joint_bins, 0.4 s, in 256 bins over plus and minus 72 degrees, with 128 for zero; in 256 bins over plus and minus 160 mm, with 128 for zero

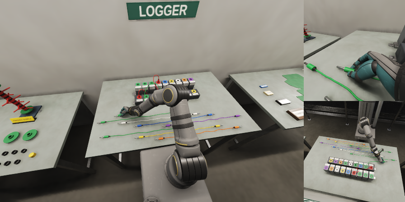R joints 3 52 32 108 -29 -18 51, 477 316 861, -15 70 -70, 99 12 -10, 1, tips 13 31 104, 14 51 105, 5 37 56. Torso joints 578. Base. Camera 15 146 1546, 63 -10 -77, -16 -99 0

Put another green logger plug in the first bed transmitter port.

137 115 139 127 120 147 128 1 128 122 130 127 132 131 128 128 126 128 128 128 128
